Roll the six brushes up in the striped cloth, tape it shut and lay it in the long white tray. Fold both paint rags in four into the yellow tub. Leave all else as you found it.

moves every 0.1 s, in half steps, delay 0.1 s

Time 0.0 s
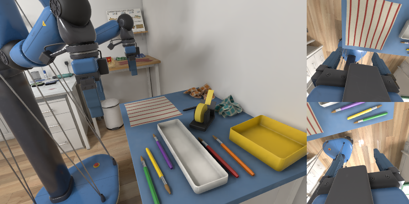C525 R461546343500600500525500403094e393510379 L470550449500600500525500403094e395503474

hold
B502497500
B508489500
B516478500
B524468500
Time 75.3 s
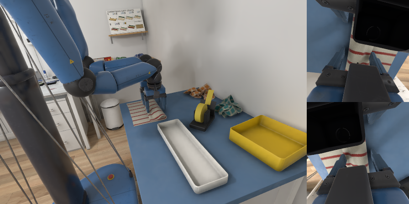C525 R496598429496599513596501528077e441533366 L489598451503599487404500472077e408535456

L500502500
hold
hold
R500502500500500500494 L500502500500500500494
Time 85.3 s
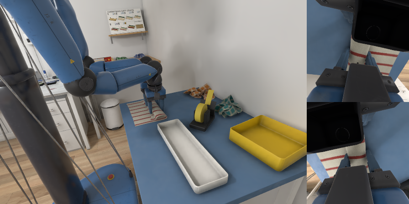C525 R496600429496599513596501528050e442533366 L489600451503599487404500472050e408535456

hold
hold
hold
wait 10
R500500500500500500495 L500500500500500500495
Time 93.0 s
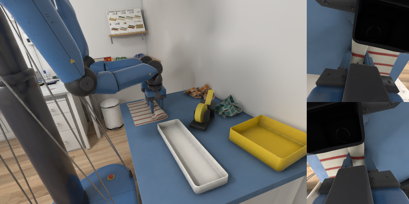C525 R497599430496599513596500528037e442533366 L490600451504599487404500472038e409535456

hold
hold
hold
hold
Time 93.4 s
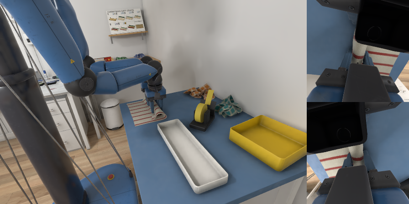C525 R496600429496599513596500528034e442533366 L490600451503599487404499472034e409535456

hold
hold
R500500500500500500497 L500500500500500500497
hold
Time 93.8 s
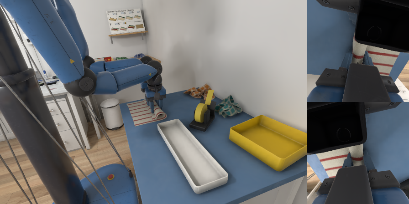C525 R496600429496599513596500528034e442533366 L490600451503599487404499472034e408535456

hold
R500500500500500500497 L500500500500500500497
R500500500500500500497
L500502500500500500497
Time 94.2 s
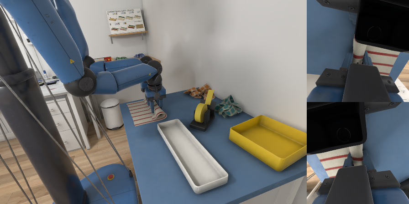C525 R496599429496599513596500527032e442533366 L490599451504599487404500472031e408535456

R500502500500500500497
L500502500500500500497
R500502500500500500497 L500502500500500500497
L500502500500500500497
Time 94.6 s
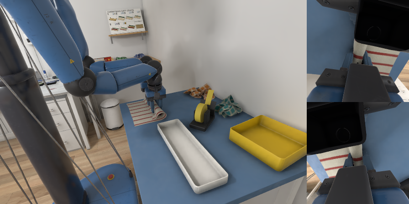C525 R496599429496599513596500527029e442533366 L490599451504599487404500472030e408535456

R498502500500500500497
L500502500500500500497
R500500500500500500497 L500500500500500500497
hold
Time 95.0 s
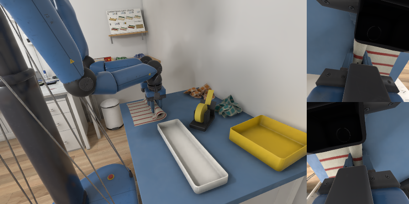C525 R496599430496599513596500527028e442533366 L490600451504599487404500473029e408535456

R500502500500500502497 L500502500500500502497
hold
hold
hold
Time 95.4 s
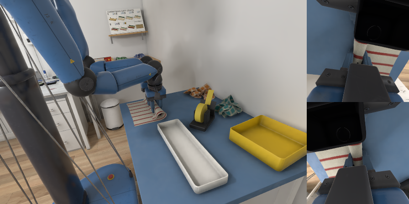C525 R496599430496599514596500527028e442533366 L490600451503599486404499473029e409535456

R500498500502500489500 L500498500502500489500
R500496500504500481500 L500496500506500480500
R498496500505500476497 L500496498507498476497
R500494500507500476500 L500494498507498476500
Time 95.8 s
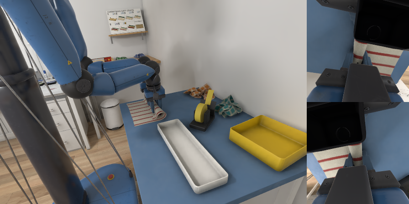C525 R496599430503599515596493528028e439534364 L490599451510599488404507473029e404536455

R500494500508500478497 L500494500507500476497
R500496500508500478497 L500496500505500476500
R500496500507500476497 L500496500505500476497
R498494500507500476500 L498496500507500476500
